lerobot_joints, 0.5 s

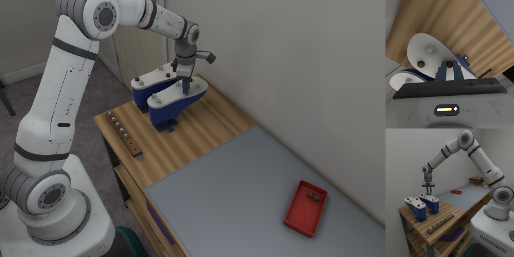R joints -19 34 92 0 55 -116, 605 192 159, 1 0 -100, -70 -71 0, 16. Torso joints 442. Base. Camera 148 -484 810, 40 55 -73, 82 -57 2
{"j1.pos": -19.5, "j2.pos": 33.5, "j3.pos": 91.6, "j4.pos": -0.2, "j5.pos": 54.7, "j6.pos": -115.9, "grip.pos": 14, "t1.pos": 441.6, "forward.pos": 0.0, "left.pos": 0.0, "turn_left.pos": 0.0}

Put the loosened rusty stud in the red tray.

{"j1.pos": -19.1, "j2.pos": 31.9, "j3.pos": 90.4, "j4.pos": -0.3, "j5.pos": 57.6, "j6.pos": -117.2, "grip.pos": 0, "t1.pos": 441.4, "forward.pos": 0.1, "left.pos": 0.0, "turn_left.pos": 0.0}
